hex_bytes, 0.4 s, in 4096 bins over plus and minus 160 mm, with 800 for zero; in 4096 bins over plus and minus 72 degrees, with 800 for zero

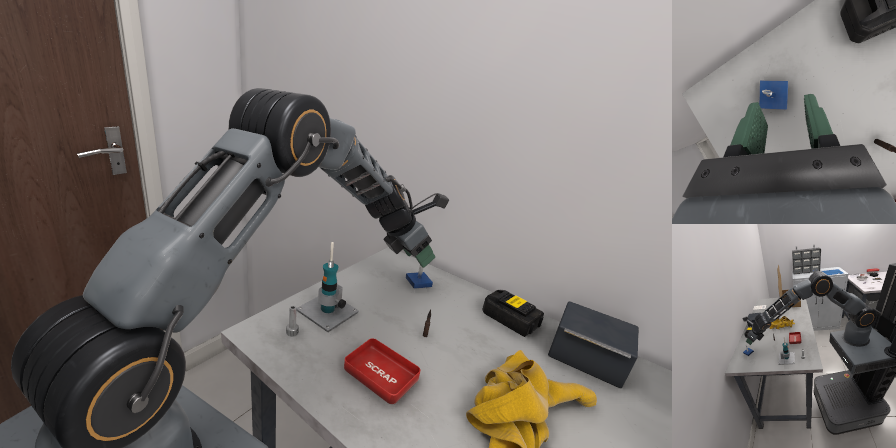R 219 395 758, 57 78 26, 42 0 -91, 45. Base. Camera 1317, 3 40 91, 100 -7 0

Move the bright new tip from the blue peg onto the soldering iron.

85871586481B8067E984D800800800
